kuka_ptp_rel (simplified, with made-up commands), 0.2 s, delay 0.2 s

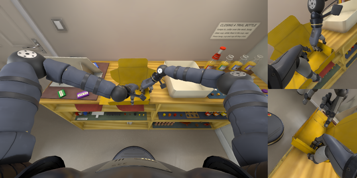R joints 80 31 -105 76 113 -50 -59, 549 -100 883, 1 -13 -99, -4 99 -13, 22, tips 16 29 124, 21 66 125, 4 67 125, -12 64 122, -28 65 109. L joints 94 24 -119 121 29 -61 107, 467 -7 959, 8 -15 -99, -95 29 -12, 71, tips 15 12 123, 15 -105 124, 7 -43 74, -10 -41 66, -21 -39 59. Torso joints 760. Base. Head 0 52. Camera 124 1 1465, 62 0 -78, 0 -100 0

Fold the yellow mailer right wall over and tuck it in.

R: PTP_REL {A1 0.15, A2 0.03, A3 -0.04, A4 0.20, A5 -0.06, A6 -0.01, A7 0.21}
R: GRIP(7.5)
R: SET_ring({ring_x -0.5, ring_y 1.3, ring_z 0.7})
L: PTP_REL {A1 -0.30, A2 2.89, A3 -0.64, A4 -0.63, A5 0.74, A6 -6.90, A7 3.75}
L: GRIP(71.8)
SET_torso({t1 -0.9})
